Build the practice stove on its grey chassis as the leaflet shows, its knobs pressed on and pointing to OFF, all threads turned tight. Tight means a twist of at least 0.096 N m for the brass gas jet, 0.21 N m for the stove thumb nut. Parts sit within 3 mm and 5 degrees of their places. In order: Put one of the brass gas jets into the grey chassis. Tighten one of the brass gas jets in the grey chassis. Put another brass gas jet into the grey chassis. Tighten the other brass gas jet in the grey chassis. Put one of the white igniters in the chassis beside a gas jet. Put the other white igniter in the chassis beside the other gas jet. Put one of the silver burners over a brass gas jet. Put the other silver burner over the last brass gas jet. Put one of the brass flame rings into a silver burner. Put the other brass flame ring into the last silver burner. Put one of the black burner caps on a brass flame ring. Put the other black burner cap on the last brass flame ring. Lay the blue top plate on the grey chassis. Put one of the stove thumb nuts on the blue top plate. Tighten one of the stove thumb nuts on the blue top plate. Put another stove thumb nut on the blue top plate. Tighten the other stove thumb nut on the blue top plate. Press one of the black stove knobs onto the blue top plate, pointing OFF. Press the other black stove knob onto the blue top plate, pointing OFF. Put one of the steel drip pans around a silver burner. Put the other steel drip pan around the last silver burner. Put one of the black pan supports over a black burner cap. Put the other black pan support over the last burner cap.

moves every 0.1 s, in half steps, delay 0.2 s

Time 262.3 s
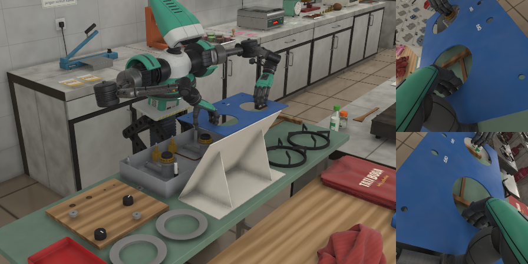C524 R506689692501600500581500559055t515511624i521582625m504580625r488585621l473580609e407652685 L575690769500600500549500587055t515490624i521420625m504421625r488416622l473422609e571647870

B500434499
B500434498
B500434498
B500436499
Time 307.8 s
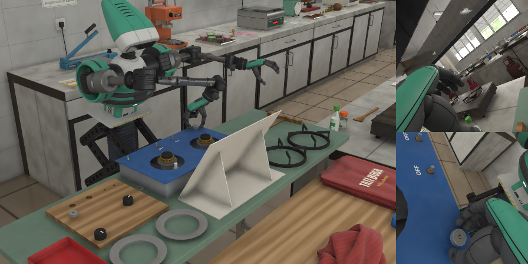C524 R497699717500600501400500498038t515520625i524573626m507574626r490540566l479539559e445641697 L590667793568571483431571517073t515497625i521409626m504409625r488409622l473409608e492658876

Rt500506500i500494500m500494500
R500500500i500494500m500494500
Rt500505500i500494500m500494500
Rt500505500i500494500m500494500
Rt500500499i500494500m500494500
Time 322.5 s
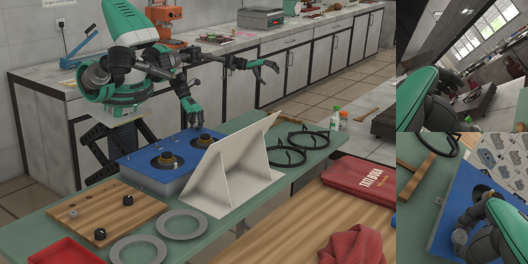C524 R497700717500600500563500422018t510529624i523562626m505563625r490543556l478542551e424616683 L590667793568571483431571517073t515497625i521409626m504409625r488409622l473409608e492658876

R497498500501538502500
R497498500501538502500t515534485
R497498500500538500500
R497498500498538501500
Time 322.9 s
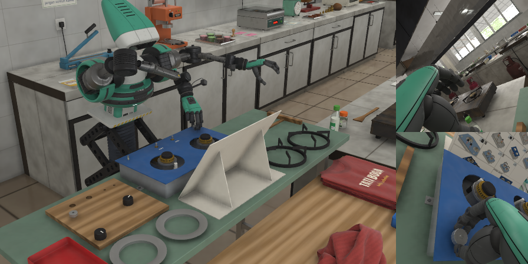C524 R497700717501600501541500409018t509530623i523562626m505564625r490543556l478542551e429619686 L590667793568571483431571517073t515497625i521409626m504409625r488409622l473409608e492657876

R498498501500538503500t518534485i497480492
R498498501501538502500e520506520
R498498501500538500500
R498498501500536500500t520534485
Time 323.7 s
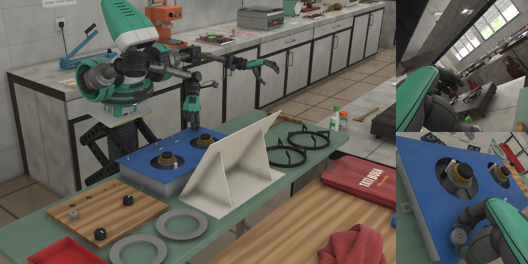C524 R497700716500600500492500400017t509530623i525562626m505562625r490543556l478542551e436623693 L590667793568571483431571517073t515497625i521409626m504409625r488409622l473409608e492657876

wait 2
Rt508526490i497484494m500487495
Rt503509498i499494499m500495499
Rt500499500i500501500m500501500
Ri499501500
R497500500t501499500i499502500m500502500
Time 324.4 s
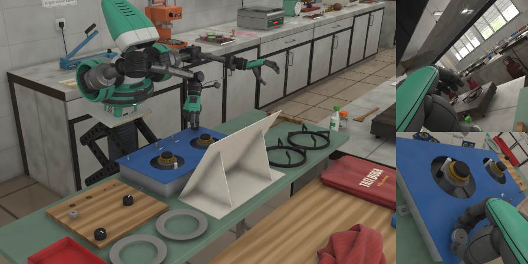C524 R498700717500600500487500401019t516529624i524563626m505564626r490543556l478542551e437623694 L590667793568571483431571517073t515497625i521409626m504409625r488409622l473409608e492657876

Rt501498500i499501500m500502500
Rt500495500i499505499m500505500r500499501l500499501
Rt500492500i499509499m501508500r500498504l501497503
Rt499494500i500508499m501506500l501497505
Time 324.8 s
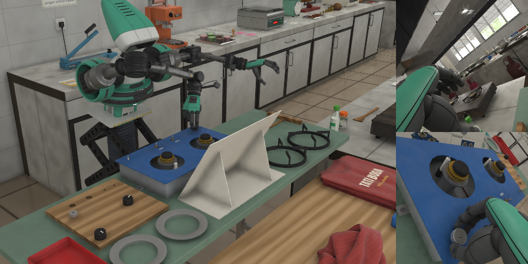C524 R497700717500600500486500401025t516527624i524566626m505566626r490543556l478542551e437623694 L590667793568571483431571517073t515497625i521409626m504409625r488409622l473409608e492657876

Rt499497500i500503500r500499507l501499506
Rt499500500
Rr500500504l500500503
R500500500500496500500r500500502
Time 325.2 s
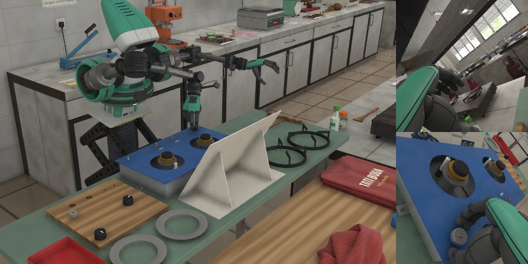C524 R497700717500600500486500401039t515520624i523574625m506574626r490541561l478539556e437623694 L590667793568571483431571517073t515497625i521409626m504409625r488409622l473409608e492657876

R500500500500476500500l500500501
R500500500500450500500r500500501l501500501e476482481
R499498498502422499500i501500500m501500500
R499498498502400499500e441478445
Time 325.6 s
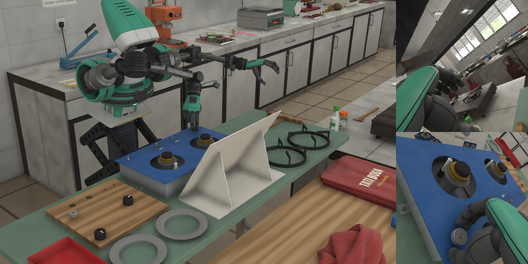C524 R497700717500600500489500401038t515520624i523574626m506573626r490540565l478539559e436623693 L590667793568571483431571517073t515497625i521409626m504409625r488409622l473409608e492657877

R500498500502390499500
R498500501500388500500e426498434
R497502500499388498500e422508435
R499500498500390497500
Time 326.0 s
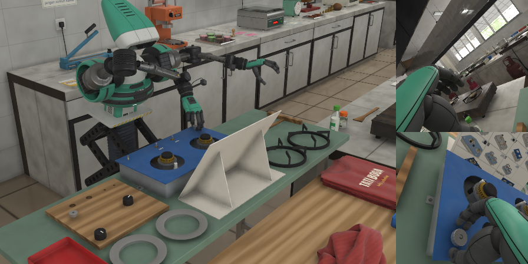C524 R497700716500600501547501412038t515520624i524573626m507573626r490540566l479539559e425619683 L590667793568571482431571517073t515497625i521409626m504409625r488409622l473409608e492657876

R499500498502400499500e432524447
R499500498502410499500e449512467
R500498500502418499500
R502498499502428499500
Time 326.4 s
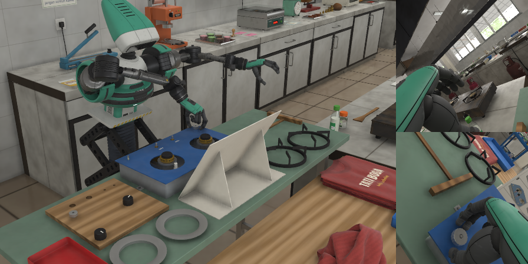C524 R497700717500600500598500480038t515520624i524574626m507573625r490540566l479539559e411622671 L590667793568571483431571517073t515497625i521409626m504409625r488409622l473409608e492658876

R503500497502448499500
R500500497502474499500e496516493
R499500498500492500500
hold
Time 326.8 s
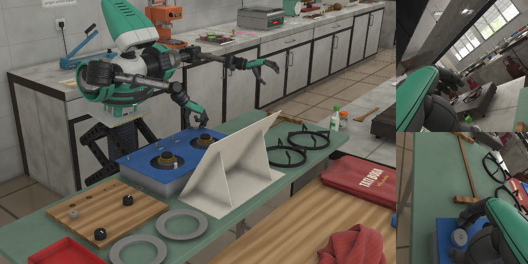C524 R497700717500600500596500528038t515520624i524574626m507573626r490540566l479539559e405626667 L590667793568571483431571517073t515497625i521409626m504409625r488409622l473409608e492657877

hold
hold
R499498498
hold
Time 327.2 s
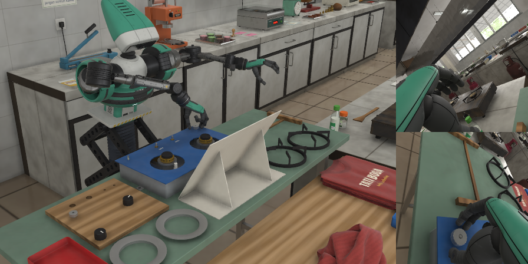C524 R497700717500600500594499534038t515520624i524574626m507573626r490540566l479539559e405626667 L590667793568571483431571517073t515497625i521409626m504409625r488409622l473409608e492657876

hold
hold
Rt500505500i500494500m500494500
hold
Rt500505500i500494500m500494500
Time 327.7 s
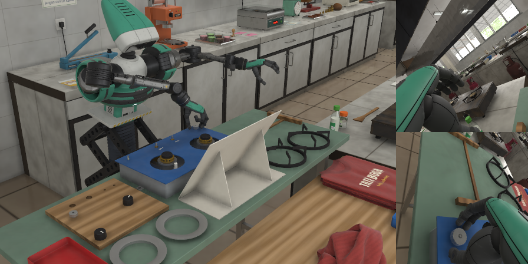C524 R497700716500600500594500534038t515520624i524573626m507573626r490540566l479539559e405626666 L590667793568571483431571517073t515497625i521409626m504409625r488409622l473409608e492657876

Rt500504500i500494500m500494500
Rt500504500i500494500m500494500
Rt500504500i500494500m500499500
Rt500507498i499495498m499495497
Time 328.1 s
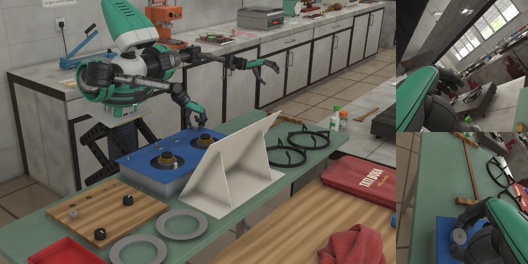C524 R497700716500600500594500534024t515526624i524565626m507565626r490540566l479539559e405626666 L590667793568571483431571517073t515497625i521409626m504409625r488409622l473409608e492657876

Rt502523493i498489496m499488495r500500497l500500498
Rt504534486i497483493m499483492
Rt503527490i497486495m499486494r500500497l501500497
R500498500500504500500t502527490i497485495m499485494r500500497
R502498499500512500500l501501498
R500498497500520500500m500485494r500500497l500500498
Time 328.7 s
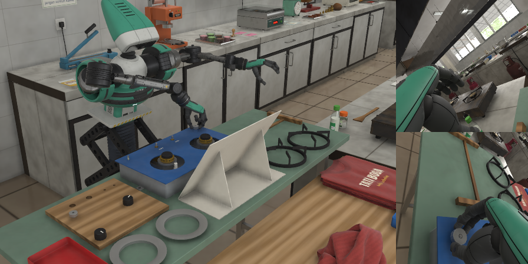C524 R497700717500600500594500534019t516529624i524563625m506564625r490540563l479539557e405626666 L590667793568571483431571517073t515497625i521409626m504409625r488409622l473409608e492657876

R500498497500528500500e507476515
R500498497500532500500t504531487i497484494m500483492r500501497l500500498
R500498497500534500500t506535485i497483493m499481491l500501498
R500498497500534500500t508538482i497481492m499479489r500501498l500501498
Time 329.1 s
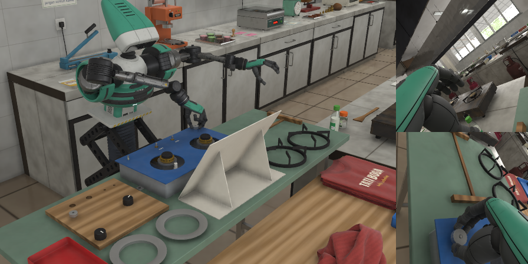C524 R497700717500600501598500522019t513529624i524562625m506564626r490540560l479539554e406623668 L590667793568571483431571517073t515497625i521409626m504409625r488409622l473409608e492657877

R500498494500532500500i497482493r500501498l500501498
R500498494498530501500t511538482i496483493m499478489e510484512
R499498496498528501500m497477489r500501499l500501499
R500498494498526501500
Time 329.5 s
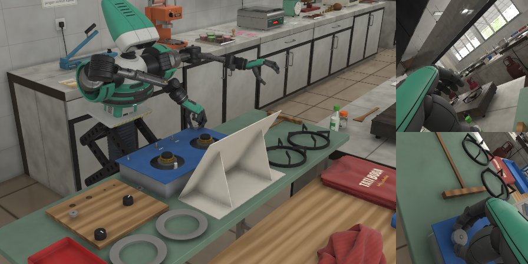C524 R497700717500600501600500497018t509530624i525560625m508565626r490542557l478541552e408621670 L590667793568571483431571517073t515497625i521409626m504409625r488409622l473409608e492657877

R500498494500524500500t514537483m501479490r499501499
R500498494499522498500
R500498494499522498500t516536482i495482492
R500498494500522500500
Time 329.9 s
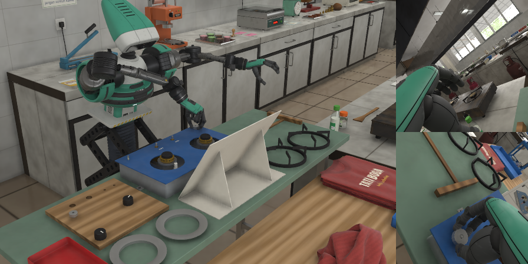C524 R497700717500600501598500480015t507531623i525560625m502562625r490543556l478542551e410619672 L590667793568571483431571517073t515497625i521409626m504409625r488409622l473409608e492657876

R499498496500520503500t518537482
R500498494498520501500
R500498494498518501500e512488514
R499498493500518500500t520537482i495481492m501478489
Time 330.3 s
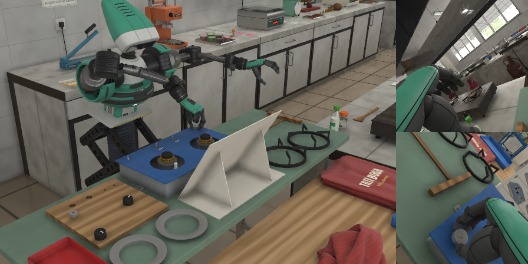C524 R497700717500600501595500469015t507531623i525560625m504563625r490543556l478542551e412618674 L590667793568571483431571517073t515497625i521409626m504409625r488409622l473409608e492657876

R499498493500518500500
R499498493500518500500
R499498493498518501500t521537481i495481491
R499498493498514501500
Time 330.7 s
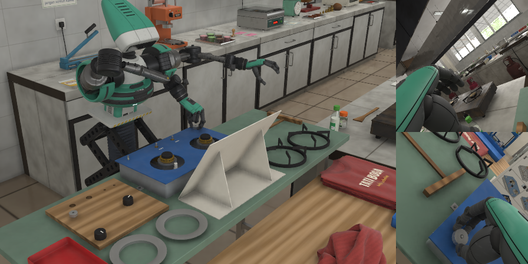C524 R497700717501600501591500459015t507531623i525560625m504564626r490543556l478542551e414617676 L590667793568571483431571517073t515497625i521409626m504409625r488409622l473409608e492657877

hold
R499498493500506500500t523538481
hold
hold
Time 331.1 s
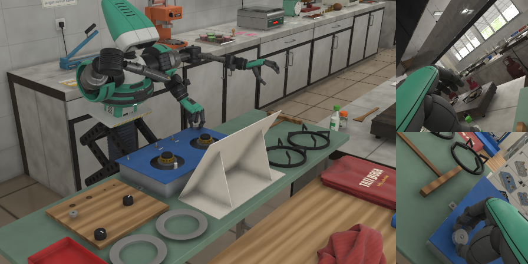C524 R497700717500600500589500454015t507531623i525559625m504564626r490543556l478542551e416617677 L590667793568571483431571517073t515497625i521409626m504409625r488409622l473409608e492657876

Rt512521493i497490496m501488495
Rt499500500i500499500m500499500
Rt499499500i500501500m500501500
Rt499499500i499502500m500501500
Rt500499500i499502500m500502500
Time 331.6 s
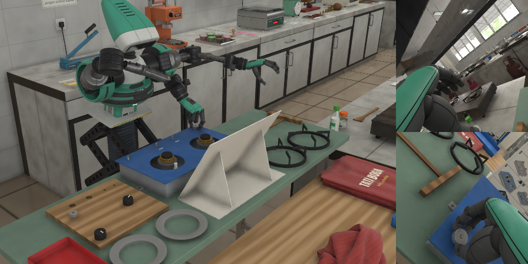C524 R497700717501600500589500453017t508530623i526560625m504564626r490543556l478542551e416617677 L590667793568571483431571517073t515497625i521409626m504409625r488409622l473409608e492657876

Rt500499499i499501499m500503500
Rt503492500i500508500m500508500r500499504l500499503
Rt505492501i499512500m501508500
Rt506494501i498509500m502504499r501497504l501498506
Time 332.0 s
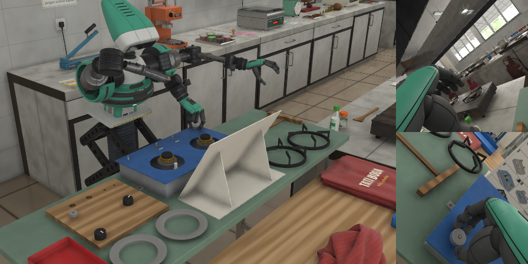C524 R497700716501600500588500452022t507527624i526563625m504566626r490543556l478542551e416617677 L590667793568571483431571517073t515497625i521409626m504409625r488409622l473409608e492657876

Ri498503500r500499505
Rt503500500r500499505l500500503
Rm501500500r500501503l500500502
Rr500500502
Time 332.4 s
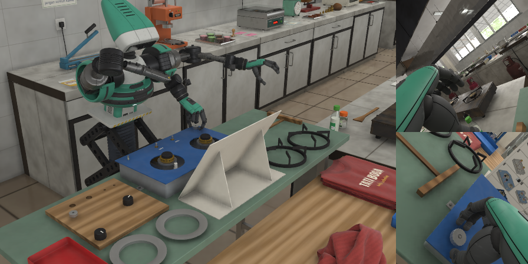C524 R497700716500600500588500452039t513520624i524574625m505573625r490540561l478539557e416616677 L590667793568571483431571517073t515497625i521409626m504409625r488409622l473409608e492657876

Rr500500502l501500501
Rl501500501
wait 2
R500500500500476500500
R499500498500450500500
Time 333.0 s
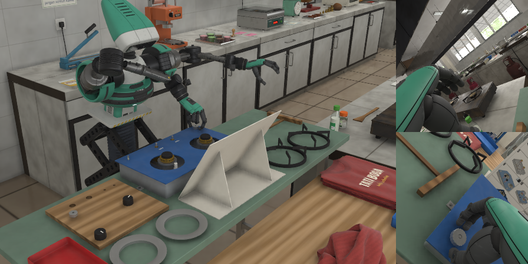C524 R497700716500600500588500452038t515520624i524574625m506573625r490540566l479539559e416616677 L590667793568571483431571517073t515497625i521409626m504409625r488409622l473409608e492657876

R499500498500430500500e457514468
R497500500500422500500
R499498498502422499500
R500498500502428499500
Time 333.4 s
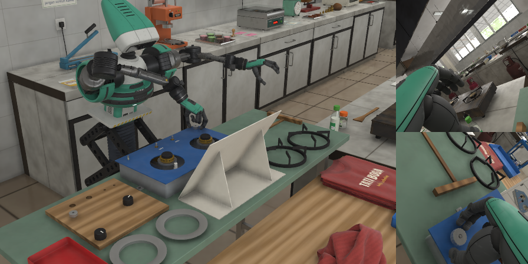C524 R497700716500600500599500488038t515520624i524574625m506573625r490540566l479539559e410619673 L590667793568571483431571517073t515497625i521409626m504409625r488409622l473409608e492658876

R502498499502444499500
R502498499502470499500
R500500500500490500500
Re503494503
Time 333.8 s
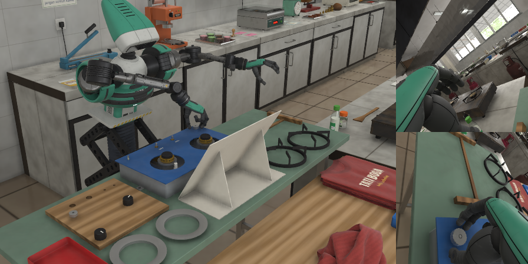C524 R497700716500600501595500533038t515520624i524574625m506573625r490540566l479539559e405625667 L590667793568571483431571517073t515497625i521409626m504409625r488409622l473409608e492658876

R498500501
hold
Rt500504500i500496500m500496500
hold
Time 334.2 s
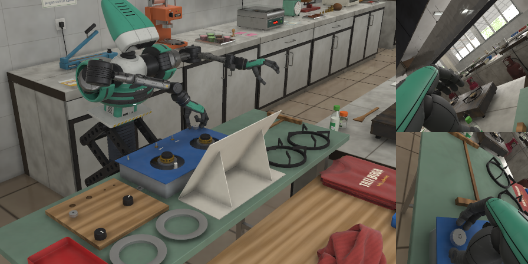C524 R497700717500600501594500534038t515520624i524574625m506573625r490540566l479539559e405625667 L590667793568571483431571517073t515497625i521409626m504409625r488409622l473409608e492657876

Rt500504500i500496500m500495500
Rt500504500i500496500m500495500
Ri500496500m500495500
Rt500503500i500496500m500495500
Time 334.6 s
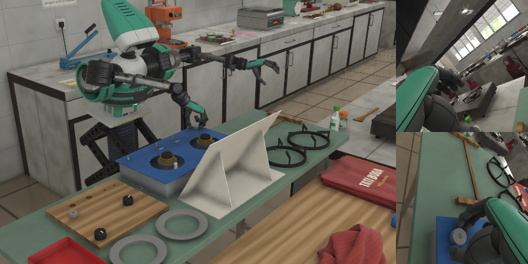C524 R497700716500600501594500534030t515524624i523570625m506569625r490540566l479539559e405625667 L590667793568571483431571517073t515497625i521409626m504409625r488409622l473409608e492657876

Rt500504500i500496500m500495500
Rt500499500i500496500m500501500
Rt500504499i500498500m500497499
Rt502520494i499492497m499490496r500500498l500500498
Rt503529489i498487495m499485493r500500497
Rt503528490r500500497l501500497
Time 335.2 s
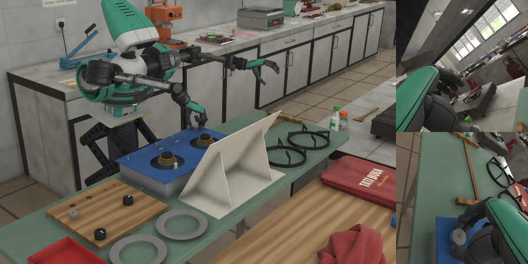C524 R497700716500600501594500534024t515526624i524565626m506565626r490540566l479539559e405625667 L590667793568571483431571517073t515497625i521409626m504409625r488409622l473409608e492657876

R500498500500502500500t504529489i498486495m500485493r500500497
R500498500500510500500t505532487i498484494m499484493r500500497l501501498
R500498500500518500500t506536484i497482493m499482491r500500497l500500498
R500498500500526500500t506538483i497482493m499481491r500500497l500500498
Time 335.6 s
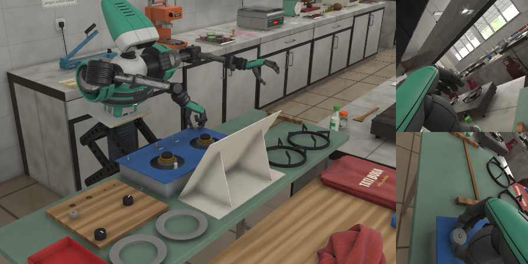C524 R497700716500600501594500534019t514529624i524564625m506563625r490540563l479539556e405625667 L590667793568571483431571517073t515497625i521409626m504409625r488409622l473409608e492657876

R500498500500532500500l500500498
R500498500499534498500t509537483r500501497l500501498e510474518
R500498500500534500500
R499498498500534500500t513537483m498479490l500501498
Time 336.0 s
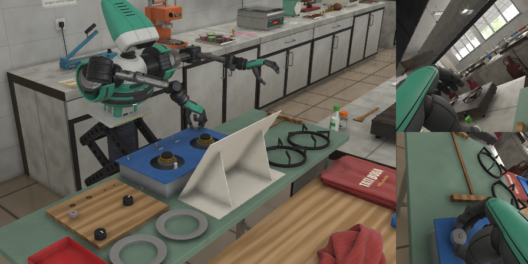C524 R497700717500600501598500518018t510529624i525562625m507563625r490540559l479540554e406621669 L590667793568571483431571517073t515497625i521409626m504409625r488409622l473409608e492657877

R500498497500532500500r500501499
R500498497500528500500t515538482m498478489l500501499
R499498496498526501500e513486515
R499498496498524501500i496486494r499501499
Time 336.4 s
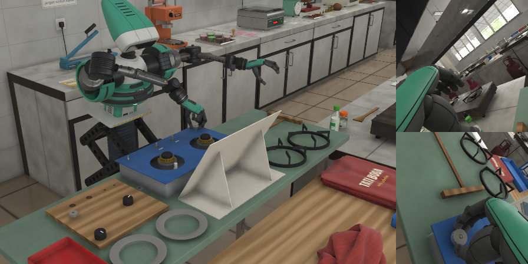C524 R497700717501600501600499495018t511529624i525560624m507565626r490541557l478541551e408618672 L590667793568571483431571517073t515497625i521409626m504409625r488409622l473409608e492657877

R499498496500522500500
R499498496500520500500t514537482m495476488r500501499
R499498493500520500500
R499498493498520501500
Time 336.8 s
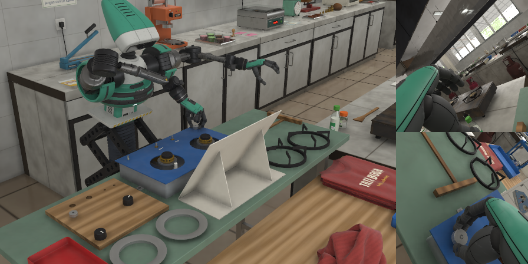C524 R497700717501600500598499479018t511530623i525560624m510565626r490542556l478542551e411617674 L590667793568571483431571517073t515497625i521409626m504409625r488409622l473409608e492657876

R500498494500520500500t515537482i496484494m505482491
R502498493501520502500
R500498494501518502500
R500498497500518500500t514537482i495482492m499479490
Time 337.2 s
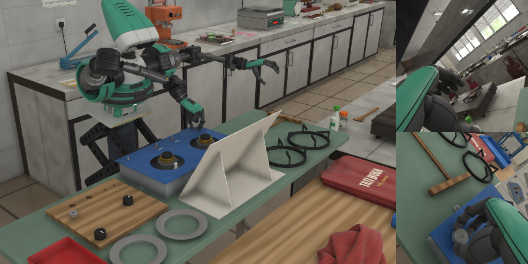C524 R497700717501600500594499467016t511531623i525561624m502562625r490543556l478542551e413616676 L590667793568571483431571517073t515497625i521409626m504409625r488409622l473409608e492657876

R500498503500516500500
R500498503498514501500e512492514
R501500502500512500500i495480491m501483491
hold
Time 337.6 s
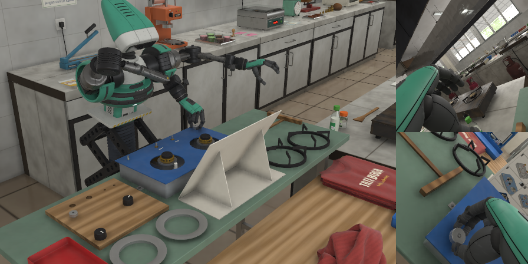C524 R497700716501600501590500456017t514530624i525563625m504561625r490543556l478542551e414616677 L590667793568571483431571517073t515497625i521409626m504409625r488409622l473409608e492657876

hold
R502498506
hold
Rt508524492i499487496m499491496
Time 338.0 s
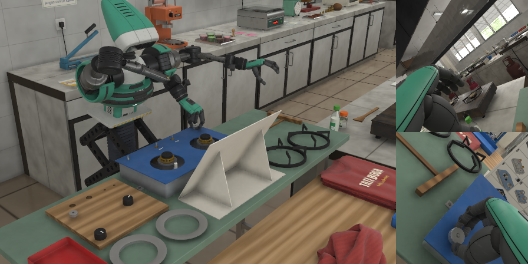C524 R497700715501600500588499452017t514529624i522564625m506560624r490543556l478542551e415615678 L590667793568571483431571517073t515497625i521409626m504409625r488409622l473409608e492658876

Rt501504499i500498499m500498499
Rt500499500i500501500m500501500
R502500506501500502500t501499500i499502500
Rt501499500i499502500m500501500
Rt502499500i500503500m500502500
R498500504500500500500t502494500i500507500m500508500r500499502l500499502
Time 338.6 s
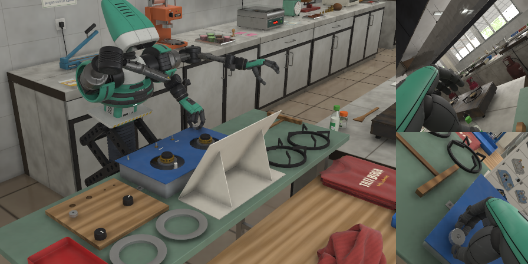C524 R497700716501600500588500452022t513526624i523566625m506562625r490543556l478542551e415615678 L590667793568571483431571517073t515497625i521409626m504409625r488409622l473409608e492658876

Rt503492500i501508500m501512500r500499504l501498503
Rt501494500i501504500m501509500r500497505l501498505
Rt500499500m500503500r500499506l500499504
hold
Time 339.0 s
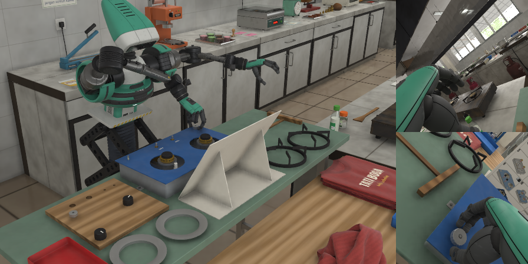C524 R497700716500600501587500452032t514522624i522571625m506568625r490542557l478541552e416615678 L590667793568571483431571517073t515497625i521409626m504409625r488409622l473409608e492658877

Rr500501503l500500502
Rt500501500r500500502
Rl500500502
Rr500499502
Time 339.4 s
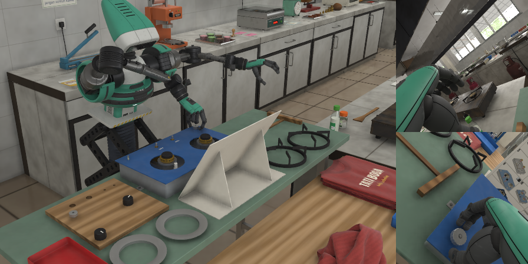C524 R497700716500600501587500452039t515520624i523573625m506573625r490541565l478539558e416615678 L590667793568571483431571517073t515497625i521409626m504409625r488409622l473409608e492658876

Rl501500501
hold
R500492500t500497500i500503500m500503500
R500478500
R499466498
R496460495
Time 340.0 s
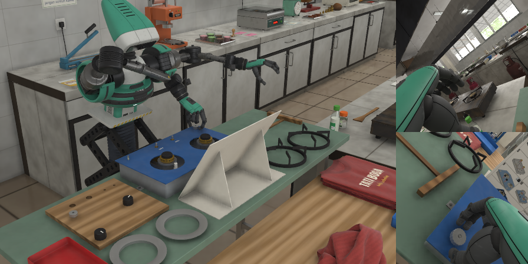C524 R497699716500600501587500452041t515519624i523575625m506575625r490540566l479540559e416615678 L590667793568571483431571517073t515497625i521409626m504409625r488409622l473409608e492658876

R490458485500502500500e472482498
R475460458500506500500e450484484
R457470434500508500500e429492471
R444484414500510500500e414504463
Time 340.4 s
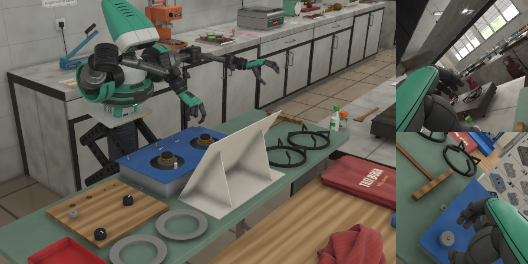C524 R496691714501600501587500451044t515517624i523576625m506576625r490540566l479540559e411612678 L590667793568571483431571517073t515497625i521409626m504409625r488409622l473409608e492658876

R439496405498510501500e410516461
R439504402500508503500e408528462
R439508405501508502500e406550459
R439512405500510500500e404568461
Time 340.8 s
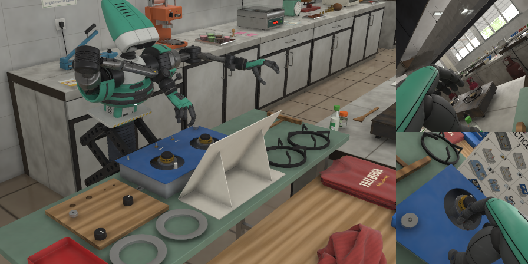C524 R484688696501600500583500445044t515517624i523576625m506576625r490540566l479540559e394613671 L590667793568571483431571517073t515497625i521409626m504409625r488409622l473409608e492658876

R437514404498510501500e406574469
R437514404498510501500e409570482
R437512404498510501500e413570492
R437512404498510501500
